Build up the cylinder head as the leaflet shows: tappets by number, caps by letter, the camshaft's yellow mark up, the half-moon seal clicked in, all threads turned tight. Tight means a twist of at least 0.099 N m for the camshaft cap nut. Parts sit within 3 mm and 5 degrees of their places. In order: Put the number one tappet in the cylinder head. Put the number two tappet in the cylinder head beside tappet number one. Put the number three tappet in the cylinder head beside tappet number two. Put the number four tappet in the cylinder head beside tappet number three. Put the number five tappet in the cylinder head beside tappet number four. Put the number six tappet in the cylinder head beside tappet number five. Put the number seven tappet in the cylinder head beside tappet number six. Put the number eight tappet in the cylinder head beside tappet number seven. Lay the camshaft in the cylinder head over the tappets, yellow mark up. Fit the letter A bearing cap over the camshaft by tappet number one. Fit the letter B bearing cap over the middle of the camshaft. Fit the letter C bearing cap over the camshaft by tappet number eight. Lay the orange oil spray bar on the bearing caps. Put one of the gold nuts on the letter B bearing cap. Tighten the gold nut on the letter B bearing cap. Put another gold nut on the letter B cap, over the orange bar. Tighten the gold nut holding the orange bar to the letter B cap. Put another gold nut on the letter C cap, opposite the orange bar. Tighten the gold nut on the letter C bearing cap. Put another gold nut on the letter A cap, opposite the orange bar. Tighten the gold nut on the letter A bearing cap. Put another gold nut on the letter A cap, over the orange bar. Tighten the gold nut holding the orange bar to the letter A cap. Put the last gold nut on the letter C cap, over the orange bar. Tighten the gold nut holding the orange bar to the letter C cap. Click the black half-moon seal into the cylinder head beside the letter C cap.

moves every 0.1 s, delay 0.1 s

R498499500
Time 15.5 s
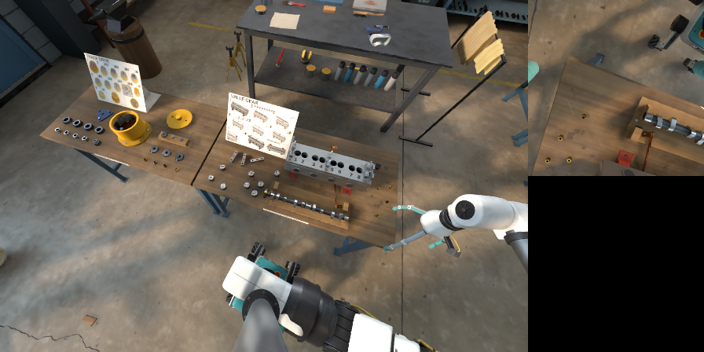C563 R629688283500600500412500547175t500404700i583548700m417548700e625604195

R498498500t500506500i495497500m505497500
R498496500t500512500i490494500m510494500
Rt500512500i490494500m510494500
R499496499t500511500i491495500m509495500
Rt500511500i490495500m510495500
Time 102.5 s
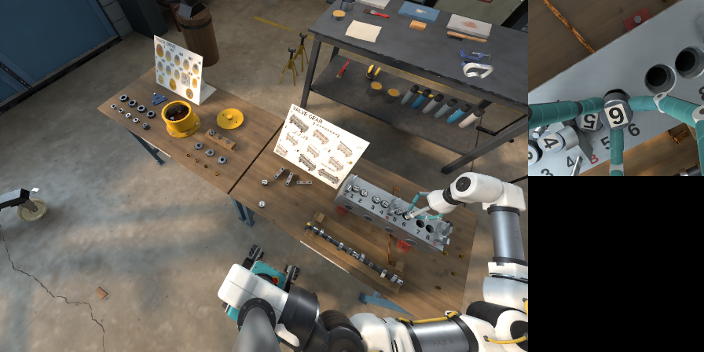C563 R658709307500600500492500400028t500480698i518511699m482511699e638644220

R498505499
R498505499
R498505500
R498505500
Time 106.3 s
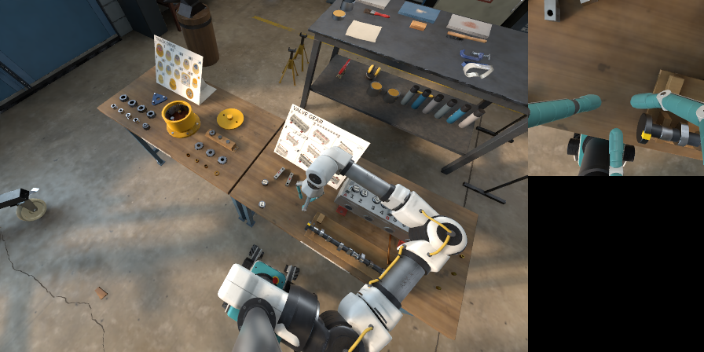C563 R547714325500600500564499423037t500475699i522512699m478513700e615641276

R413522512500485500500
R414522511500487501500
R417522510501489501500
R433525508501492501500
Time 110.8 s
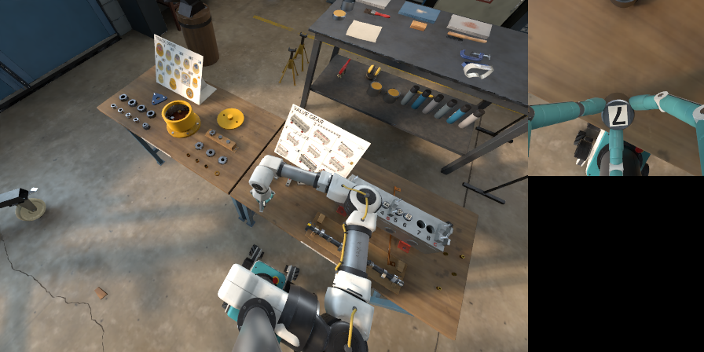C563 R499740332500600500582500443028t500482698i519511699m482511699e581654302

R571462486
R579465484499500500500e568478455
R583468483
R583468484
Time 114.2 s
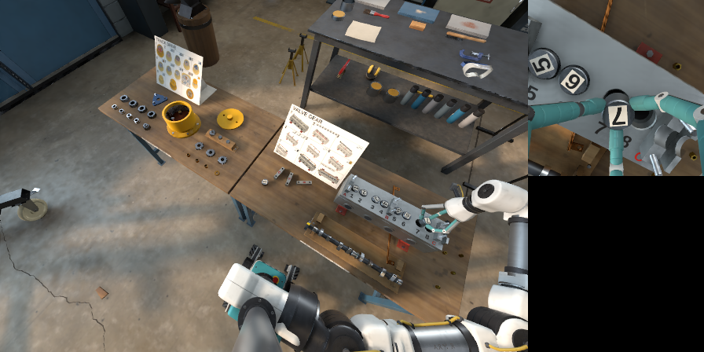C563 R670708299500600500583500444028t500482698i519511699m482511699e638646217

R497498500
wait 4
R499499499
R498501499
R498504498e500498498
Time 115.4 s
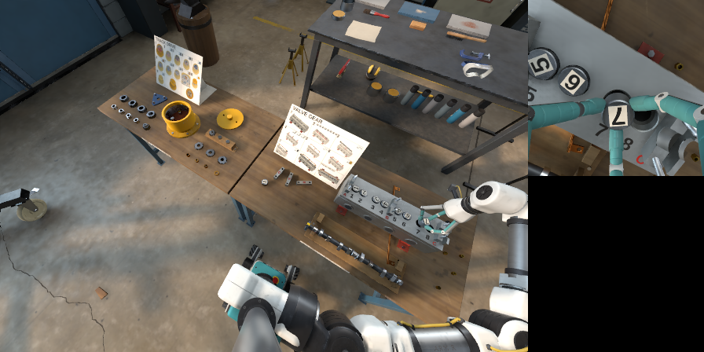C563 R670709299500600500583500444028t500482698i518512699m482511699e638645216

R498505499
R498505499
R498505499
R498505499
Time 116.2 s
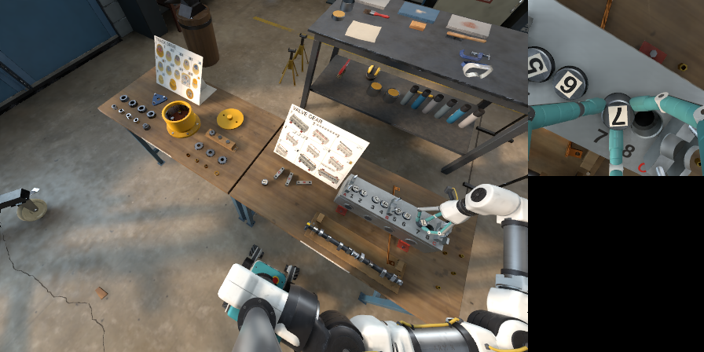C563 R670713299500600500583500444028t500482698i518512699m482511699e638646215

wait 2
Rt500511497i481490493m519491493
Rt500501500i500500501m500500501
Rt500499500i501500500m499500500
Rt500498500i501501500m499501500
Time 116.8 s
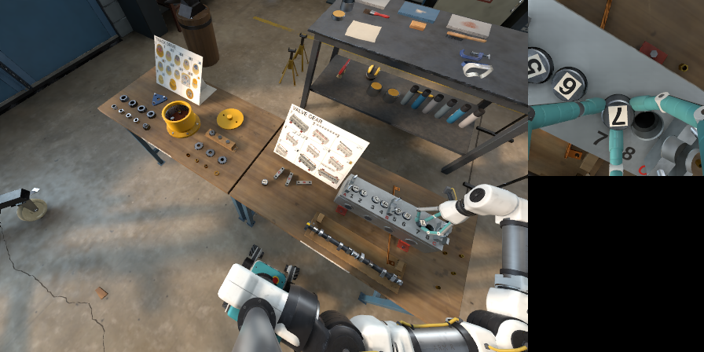C563 R670714299500600500583500444029t500481698i519512699m482511699e638646215

Rt500498500i501500499m499500499
Rt500498500
Ri501500500m499501500
Rt500498500
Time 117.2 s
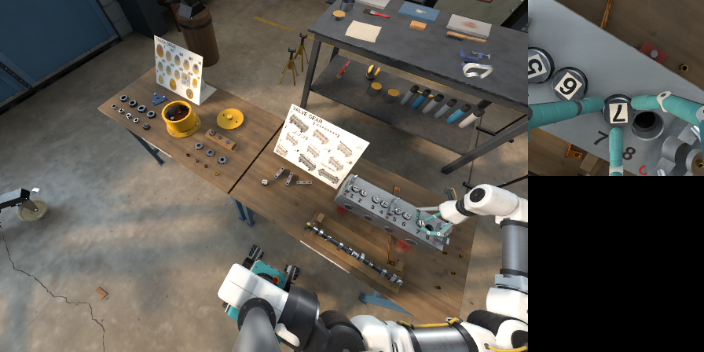C563 R670714299500600500583500444034t500479699i521513699m479512699e638646215

R499491499t500497500
R498477499t500497501m499500500
R493458501
R484441505
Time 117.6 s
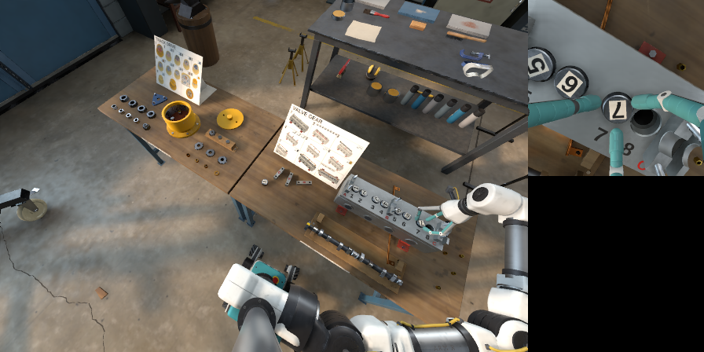C563 R670710299500600500583500444038t500475699i521513700m478513700e638646215

R467439512
R446449519
R428469525e497488516
R418485529e497492519
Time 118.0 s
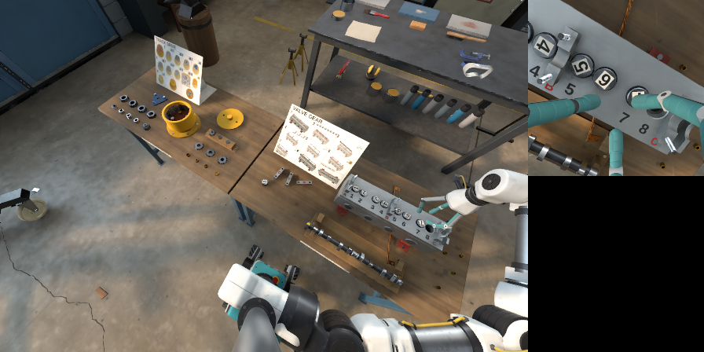C563 R659693303500600500583500444038t500475700i521513700m478513700e638641218

R414497531e497495524
R412502531e496497529
R412504532e494497535
R412504532e493497540
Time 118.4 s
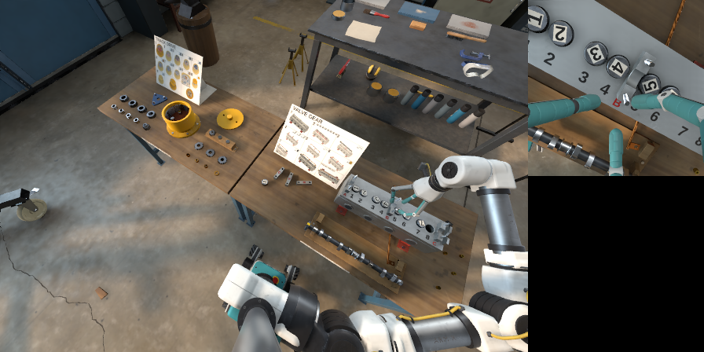C563 R632691313501600500583499444038t500475700i521513700m478513700e637638226

R413506531e489496543
R413509531
R413512531
R413515531
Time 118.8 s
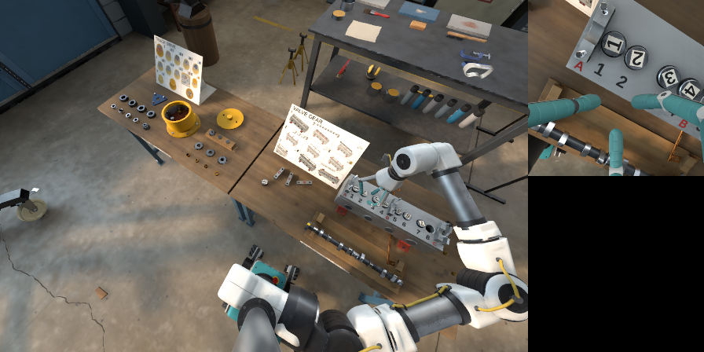C563 R604694324501600500583499444038t500475700i521513700m478513700e633635240

R414517531
R415520530
R415522530e467503556
R416525530
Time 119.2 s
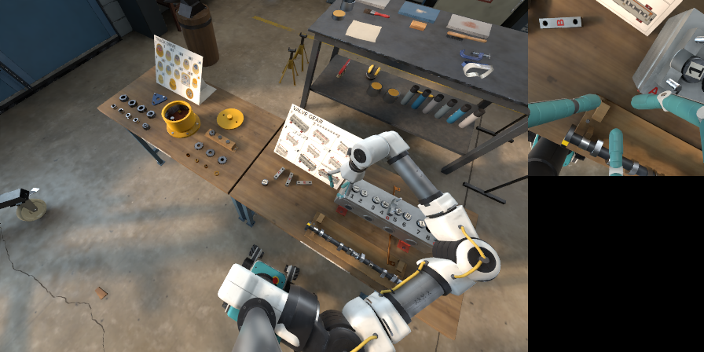C563 R577700334500600499583499444038t500475700i521513700m478513700e626636259

R417526530501501500500
R417528530
R417529529
R417529530
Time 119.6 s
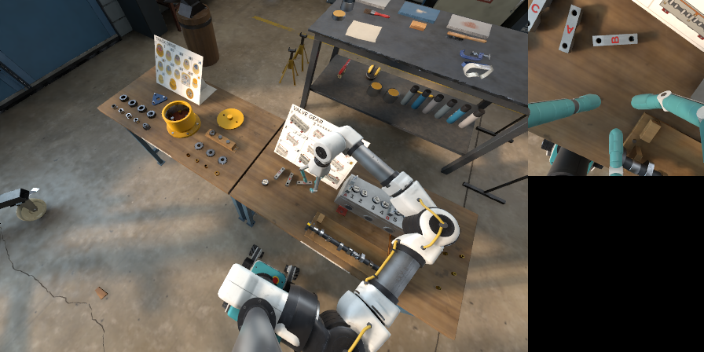C563 R551709345501600499582499443038t500475700i521513700m478513700e613638278

R418529529
R417529530
R418529529
R420528529
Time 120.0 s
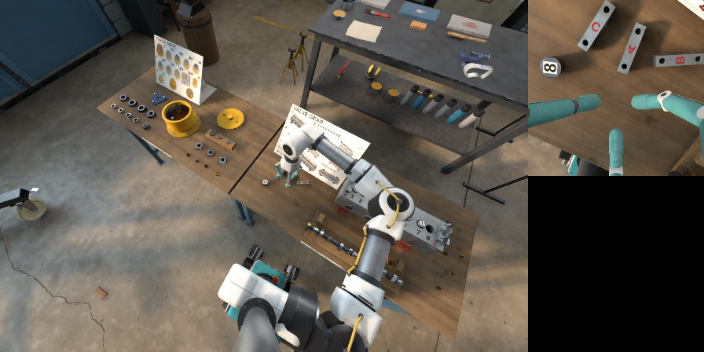C563 R528717354501600499582499443038t500475700i521513700m478513700e593643295

R431529525
R449532518
R470528510
R486518504
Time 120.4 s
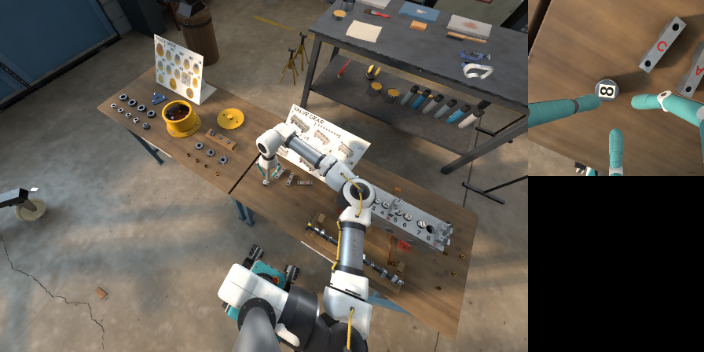C563 R505729363501600499582499443038t500475700i521513700m478513700e573649305

hold
hold
hold
hold
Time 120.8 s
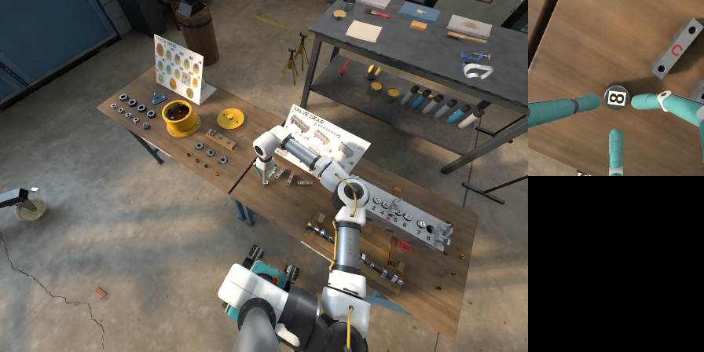C563 R503732363500600500582499443038t500475700i521513700m478513700e569651306

hold
hold
R500500499
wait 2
R499508499t500495500i505502500m495503500
R498517500499499499500t500494500i506502500
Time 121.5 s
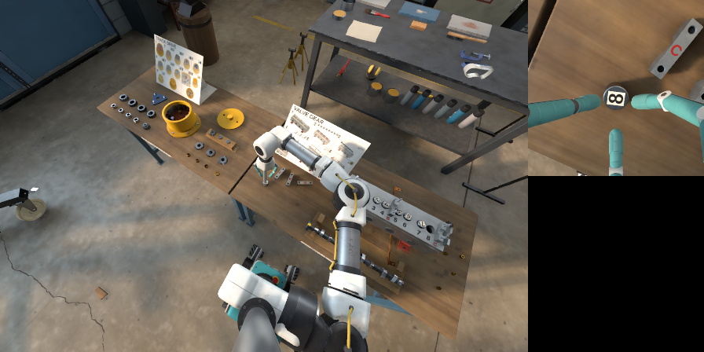C563 R503732363500600500582500443038t500475700i521513700m478513700e570652306

R498526500498499497500i505502500
R498529501498499496500
R498528500498500496500
R498524500
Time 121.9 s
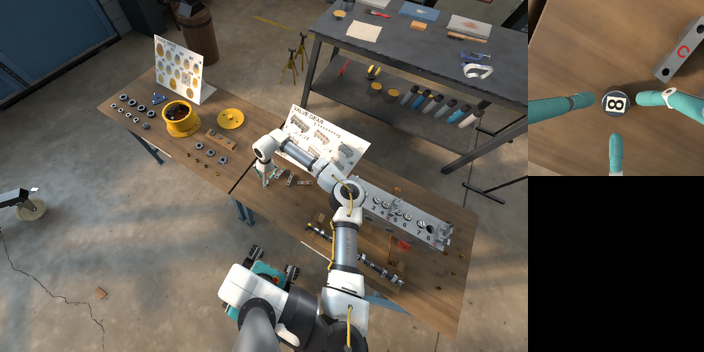C563 R503739364502600498583497444050t500469700i527515700m473516700e567655306

R498515500
hold
R499502499
hold
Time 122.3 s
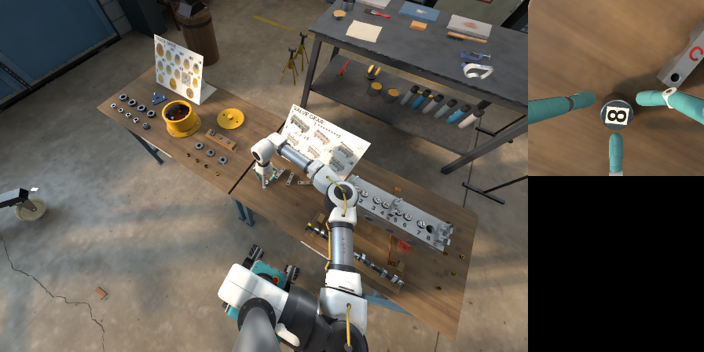C563 R503745364504600497583495444050t500469700i527515700m473516700e564658307

hold
hold
Rt500505500i495498500m505497500
hold
Rt500505500i495497500m505497500
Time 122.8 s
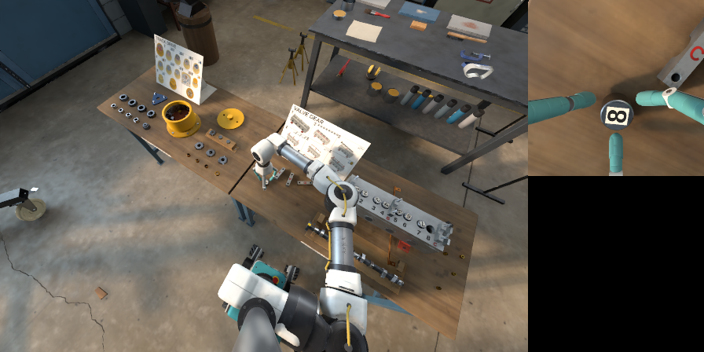C563 R503746364504600497583495444050t500469700i527515700m473516700e565658307

Rt500505500i496497500m505497500
Rt500505500i496497500m505497500
Rt500505500i496497500m505497500
Rt500505500i499500500m501500500
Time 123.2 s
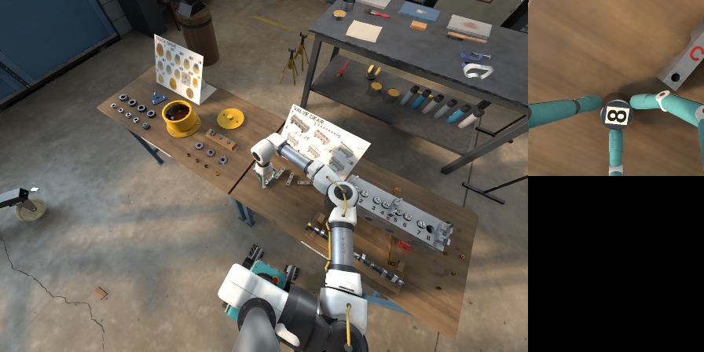C563 R503746364504600497583495444034t500477700i521512700m480511700e565658307

Rt500506498i492496497m508495497
Rt500516494i479488492m521488491
Rt500524490i467481485m533480484
R500491499t500527490i465479484m535480484
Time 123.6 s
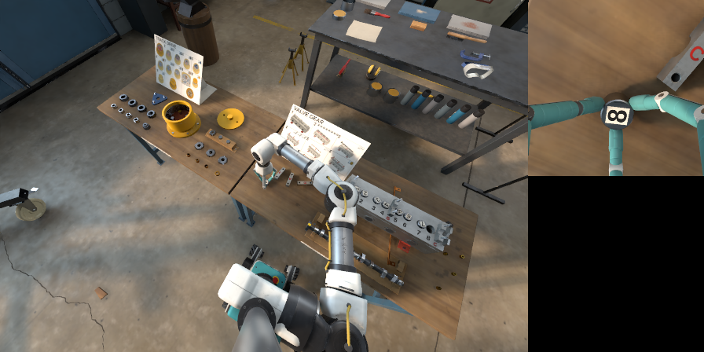C563 R503746364504600497583495444029t500480699i519511699m482511699e565658307

R500477499t500525491
R511462495
R529454488m534480484
R549452480
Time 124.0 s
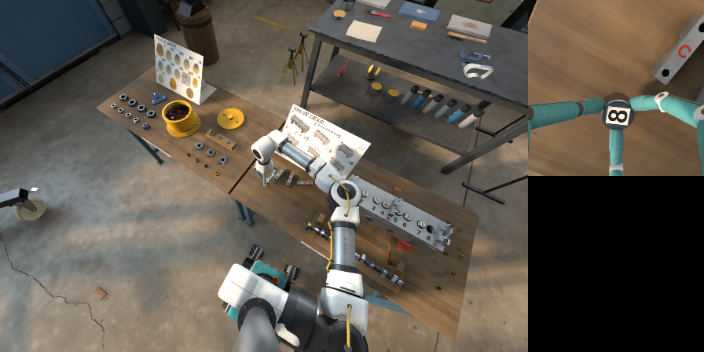C563 R505739363505600497583495444028t500481698i519511699m483511699e566655306

R565454474
R573456470499500500500
R576458469
R577459469e565476459
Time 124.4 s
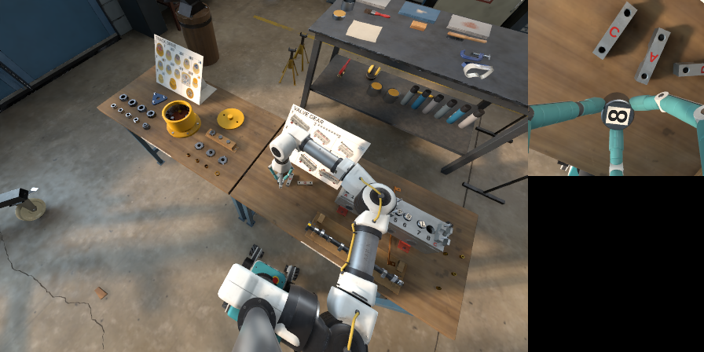C563 R525724355504600498583495444028t500481698i519511699m483511699e585646299

R577459469
R576459469
R576459469
R576460469
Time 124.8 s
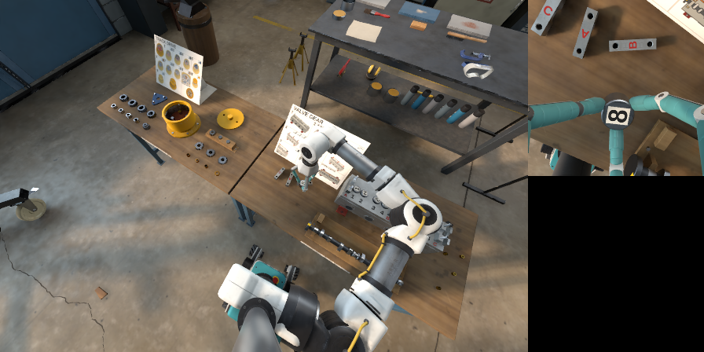C563 R546713346504600498583495444028t500481698i519511699m483511699e606639285

R576461470
R577463469499500499500
R578466469e536490443
R580470468e532492442
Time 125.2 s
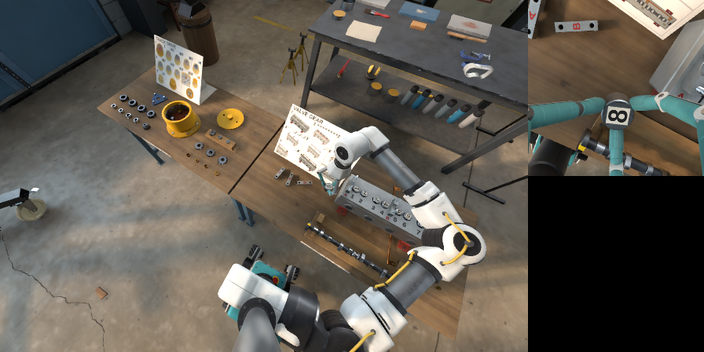C563 R575699335504600498583495444028t500481698i519511699m483511699e621634267

R581474468
R582478467i465479483m535481484
R582482467
R583486467
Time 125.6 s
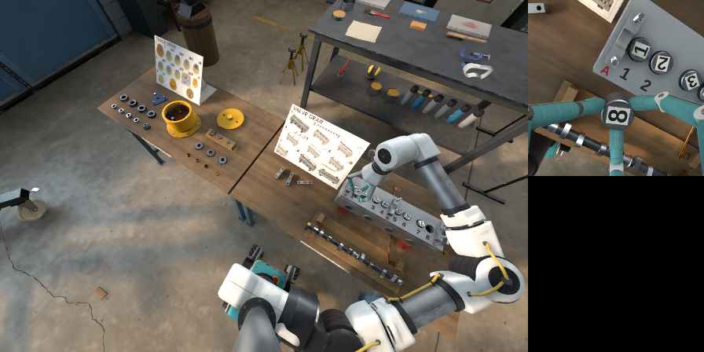C563 R601691325504600497583495444028t500481698i519511699m483511699e631633248

R583490466
R584494466e512507454
R584496466e509505458
R584497466e507505464
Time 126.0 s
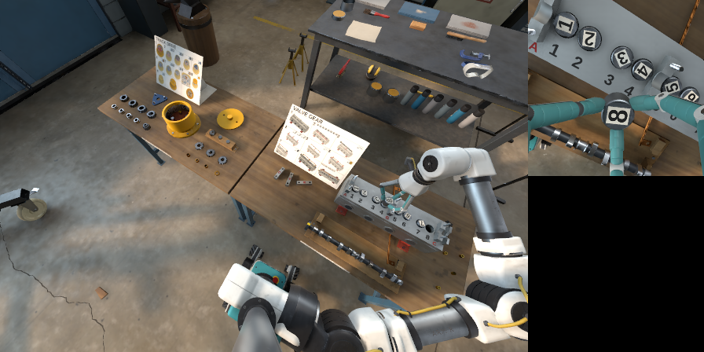C563 R628688314504600497583495444028t500481698i519511699m483511699e636635232

R584497466e505506470
R584498466e503504474
R584500466
R578510469
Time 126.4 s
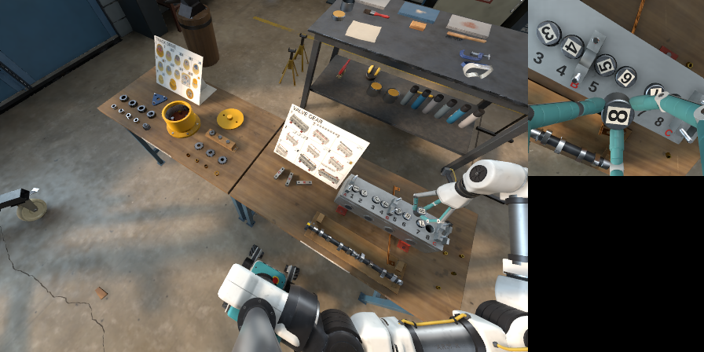C563 R656688302504600497583495444028t500481698i519511699m483511699e637636221

R566529473
R547545480
R527552488
R511541495
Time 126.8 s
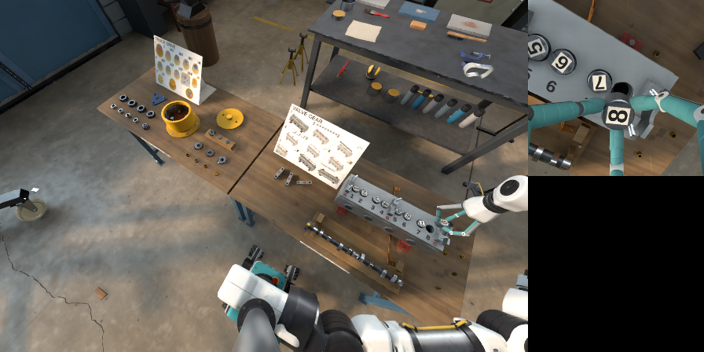C563 R676697294504600497583495444028t500481698i519511699m483511699e637639216

R502524498
R498509499500500499500
hold
hold
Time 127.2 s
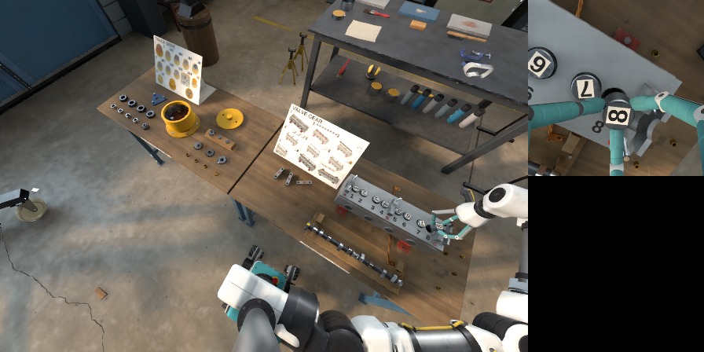C563 R678706293505600496583494444028t500481698i519511699m483511699e638642215

R498498500
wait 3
R498497500
hold
hold
R498499500
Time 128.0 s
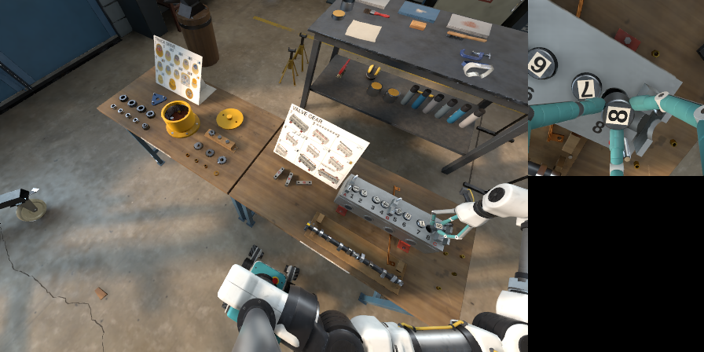C563 R678706293505600496583494444028t500481698i519511699m483511699e638642215

R497502499
R497504499
R497505499
R497505498
R497506498
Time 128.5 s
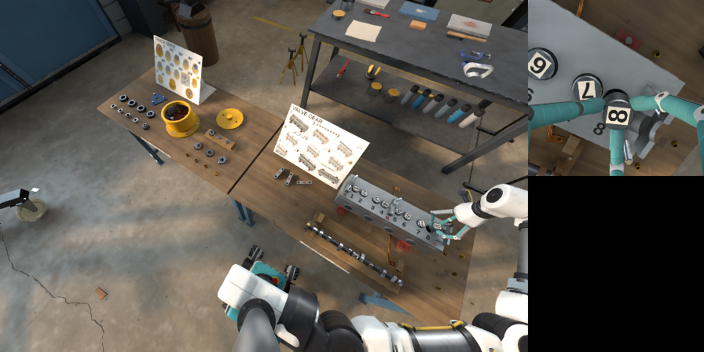C563 R678707293505600496583494444028t500481698i519511699m483511699e638643214

R498506499
R498505499
R498505500
R498505500
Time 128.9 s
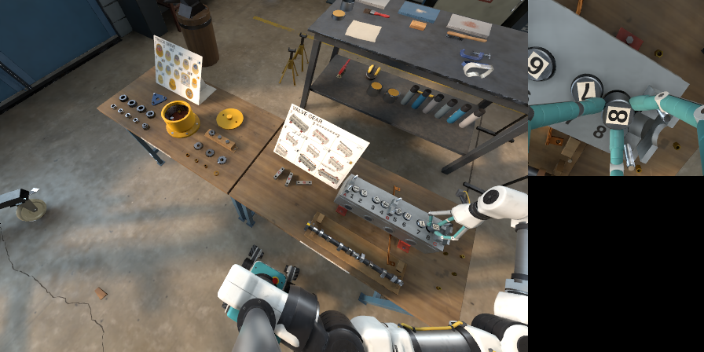C563 R678709293505600496583494444028t500481698i519511699m483511699e638644214

R498505500t500523492i464479482m535482484
R498503500
hold
R498501500i465479483m535481484
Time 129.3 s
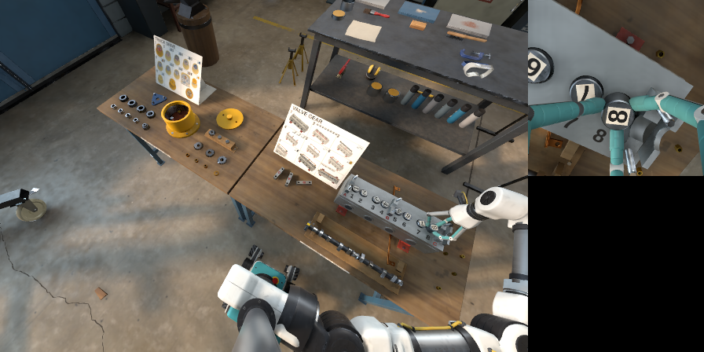C563 R678711293505600496583494444028t500481698i519512699m483511699e638644214

hold
hold
R498499500
R498497499
R498495498
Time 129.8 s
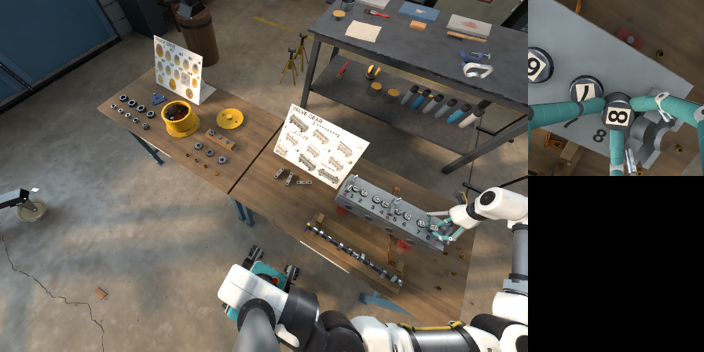C563 R678711293505600496583494444028t500481698i518512699m483511699e638645214

hold
R498497499
R498500499
R498502500
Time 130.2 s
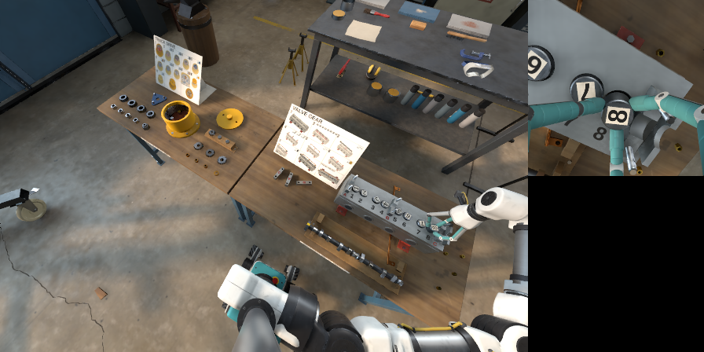C563 R678711292505600496583494444028t500481698i519511699m483511699e638644213

hold
hold
R498500499
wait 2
R499499499
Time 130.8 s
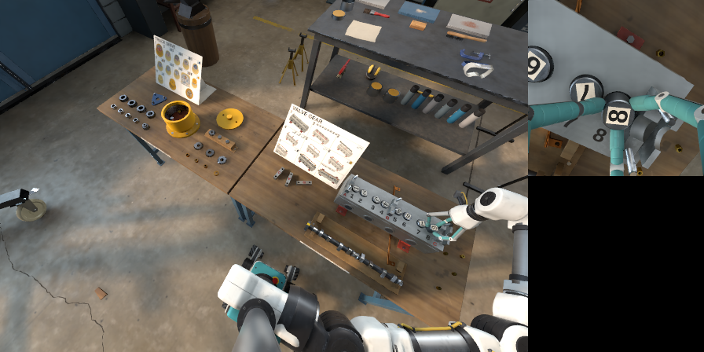C563 R678711292505600496583494444028t500481698i519511699m483511699e638645213

R499498499
R500498499
R499498500
R499499500
R499501500
